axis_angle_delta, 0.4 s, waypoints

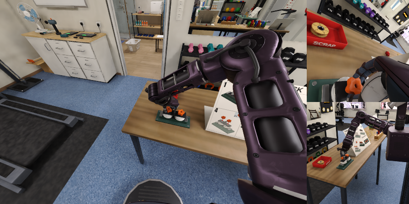R 495 -57 87, -1 0 -100, 62 -79 0, 28, tips 12 19 104, 20 60 105, 5 60 105, -8 36 47, -18 36 43. Base. Camera 131 4 525, 68 5 -73, 7 -100 0

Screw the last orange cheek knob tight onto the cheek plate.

position: 0.9 -0.2 0.1; rotation: -0.02 -0.67 0.74 0.7; gripper: 2.2; thumb: 0.0 0.2 -0.1; index: 0.0 -0.1 0.0; middle: 0.0 -0.1 0.0; ring: 0.0 -0.1 0.0; little: 0.0 0.0 0.0
base: 0.0 0.0 0.0
